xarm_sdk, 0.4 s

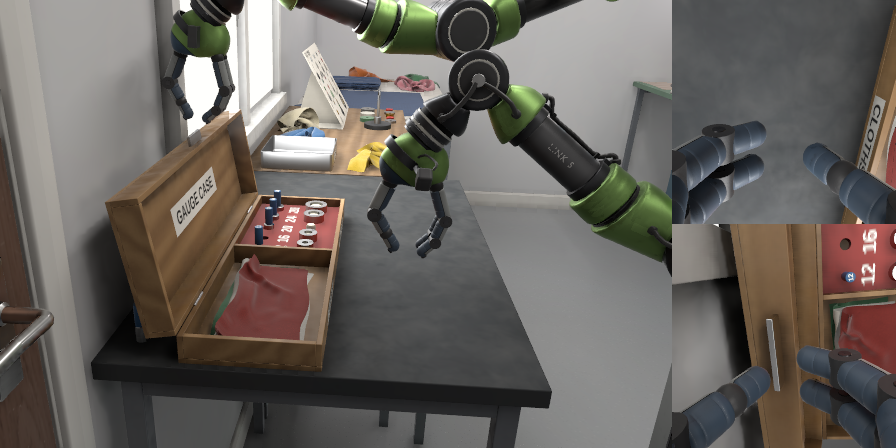R 831 -47 279, 8 0 -100, -100 1 -8, 17, tips 0 -17 146, 12 17 147, -12 17 147. L 497 132 142, 0 0 -100, 100 -1 0, 23, tips 0 21 145, 12 -19 147, -12 -19 147. Base. Camera 571 896 464, 3 -93 -36, -100 -5 3
right.set_servo_cartesian([831.1, -47.5, 278.9, -175.3, 0.2, -90.6])
right.set_gripper_position(113)
right.move_thumb(0.0, -17.3, 145.6)
right.move_index(11.5, 16.5, 146.5)
right.move_middle(-11.5, 16.8, 146.8)
left.set_servo_cartesian([496.9, 131.8, 141.9, -179.9, 0.0, 89.5])
left.set_gripper_position(154)
left.move_thumb(0.0, 20.6, 145.1)
left.move_index(11.5, -19.3, 147.0)
left.move_middle(-11.5, -19.3, 147.1)
base.move(0.0, 0.0, 0.0)

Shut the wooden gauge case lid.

right.set_servo_cartesian([841.4, -47.5, 265.0, -175.0, 0.3, -90.7])
right.set_gripper_position(114)
right.move_thumb(0.0, -17.5, 145.7)
right.move_index(11.5, 16.5, 147.0)
right.move_middle(-11.5, 16.7, 146.9)
left.set_servo_cartesian([496.7, 131.9, 142.0, -179.8, -0.1, 89.5])
left.move_thumb(0.0, 20.6, 145.2)
left.move_middle(-11.5, -19.2, 147.1)
base.move(0.0, 0.1, 0.0)
